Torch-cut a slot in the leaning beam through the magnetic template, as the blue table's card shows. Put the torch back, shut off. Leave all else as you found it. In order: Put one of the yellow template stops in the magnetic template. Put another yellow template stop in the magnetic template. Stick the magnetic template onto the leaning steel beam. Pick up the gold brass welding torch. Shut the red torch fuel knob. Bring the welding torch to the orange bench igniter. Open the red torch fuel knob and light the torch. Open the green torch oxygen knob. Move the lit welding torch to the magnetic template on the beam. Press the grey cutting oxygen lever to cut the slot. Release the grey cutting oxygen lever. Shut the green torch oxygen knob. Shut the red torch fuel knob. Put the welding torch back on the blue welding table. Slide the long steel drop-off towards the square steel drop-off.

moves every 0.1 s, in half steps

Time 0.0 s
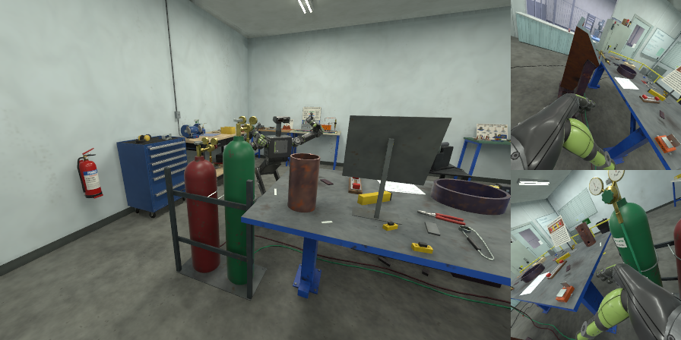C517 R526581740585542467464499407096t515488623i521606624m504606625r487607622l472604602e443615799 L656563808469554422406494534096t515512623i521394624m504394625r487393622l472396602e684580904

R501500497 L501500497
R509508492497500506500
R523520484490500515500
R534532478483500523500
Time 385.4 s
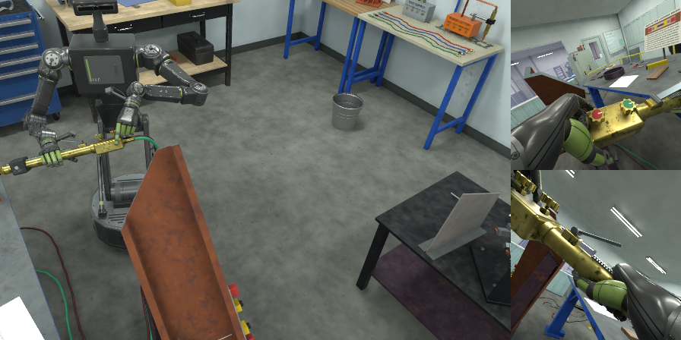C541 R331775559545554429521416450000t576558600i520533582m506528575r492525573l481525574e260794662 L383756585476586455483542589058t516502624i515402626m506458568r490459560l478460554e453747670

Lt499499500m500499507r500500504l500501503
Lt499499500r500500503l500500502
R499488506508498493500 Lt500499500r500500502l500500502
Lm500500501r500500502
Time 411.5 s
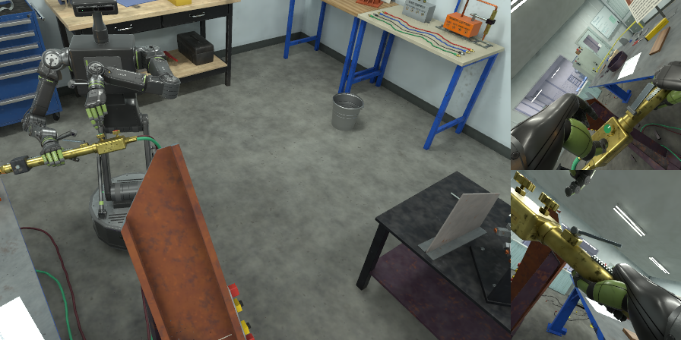C541 R333774558545556430523417449000t576558600i520533582m506528575r492525573l481526574e261793659 L366740587526589463498539592025t515481624i515425625m506457574r490459566l478461559e425726647

hold
hold
hold
hold
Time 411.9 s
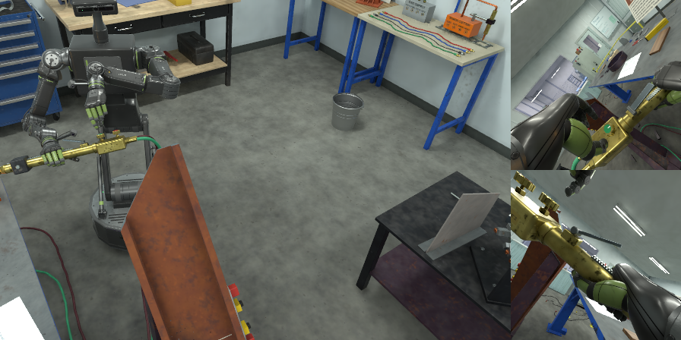C541 R333774558545556430523417449000t576558600i520533582m506528575r492525573l481526574e261793659 L366740587526589463498539592025t515481624i515425625m506457574r490459566l478461559e425726647

hold
hold
hold
hold
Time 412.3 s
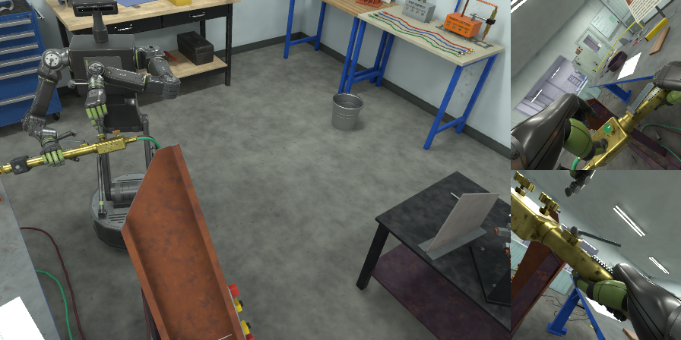C541 R333774558545556430523417449000t576558600i520533582m506528575r492525573l481526574e261793659 L366740587526589463498539592025t515481624i515425625m506457574r490459566l478461559e425726647

hold
hold
hold
hold
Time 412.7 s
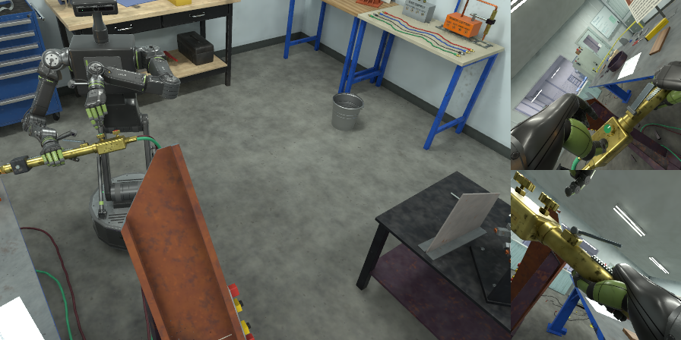C541 R333774558545556430523417449000t576558600i520533582m506528575r492525573l481526574e261793659 L366740587526589463498539592025t515481624i515425625m506457574r490459566l478461559e425726647

hold
hold
hold
hold
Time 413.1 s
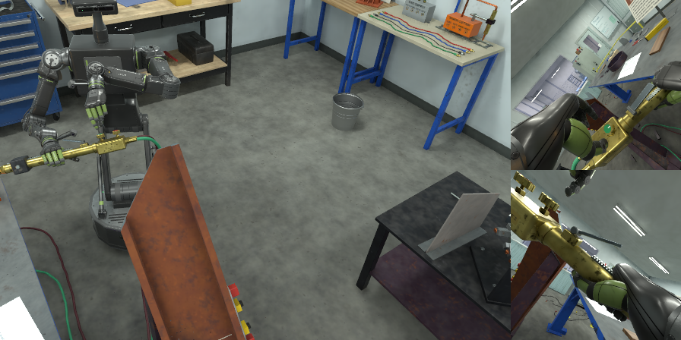C541 R333774558545556430523417449000t576558600i520533582m506528575r492525573l481526574e261793659 L366740587526589463498539592025t515481624i515425625m506457574r490459566l478461559e425726647

hold
hold
L503514499
L505532491
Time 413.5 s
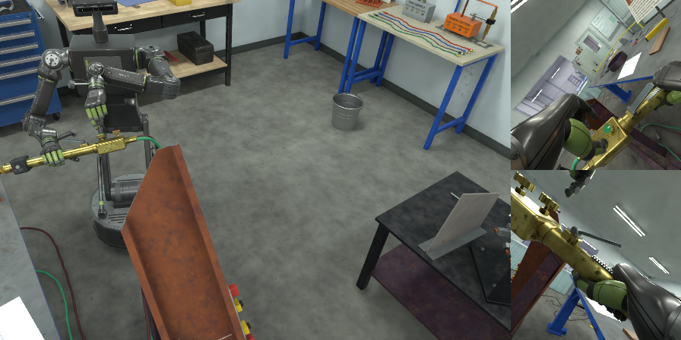C541 R333774558545556430523417449000t576558600i520533582m506528575r492525573l481526574e261793659 L366742587526589463498539592025t515481624i515425625m506457574r490459566l478461559e425727647

L506534489
L508528490
L507522495
L507516499
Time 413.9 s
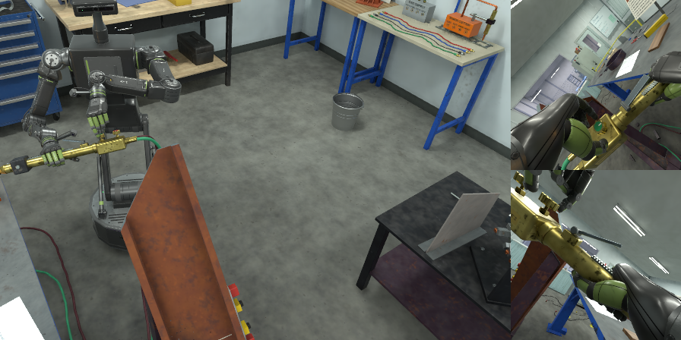C541 R333774558545556430523417449000t576558600i520533582m506528575r492525573l481526574e261793659 L367748584526589463498539592025t515481624i515425625m506457574r490459566l478461559e426731647

L504506500
hold
L502496505
hold
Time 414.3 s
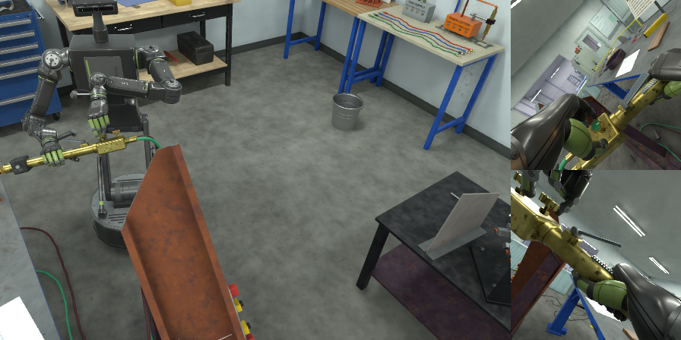C541 R333774558545556430523417449000t576558600i520533582m506528575r492525573l481526574e261793659 L368750583526589463498539592025t515481624i515425625m506457574r490459566l478461559e427732648

Lt500497500i500504500
Lt500495500i500506500
hold
Lt500496500i500506500
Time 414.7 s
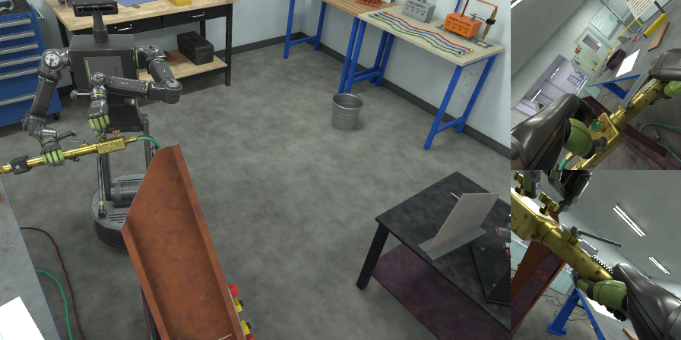C541 R333774558545556430523417449000t576558600i520533582m506528575r492525573l481526574e261793659 L368750584526589463498539592020t515478624i515429626m506457574r490459566l478461559e427732648

Lt500496500i500506500
Li500503500
Lt500496500i500500499
Lt500496500
